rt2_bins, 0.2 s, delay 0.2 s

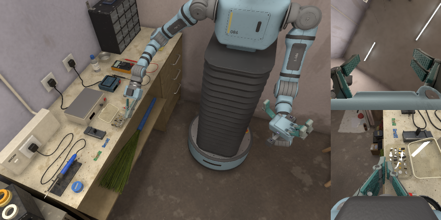R 447 -465 44, 77 -2 -64, -3 -100 0, 2. L 485 182 366, 27 -26 93, 53 85 9, 120. Camera 988 16 902, -57 -28 -77, -36 93 -6

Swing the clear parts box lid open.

0 128 128 123 128 128 128 254 128 128 128 128 128 128 0
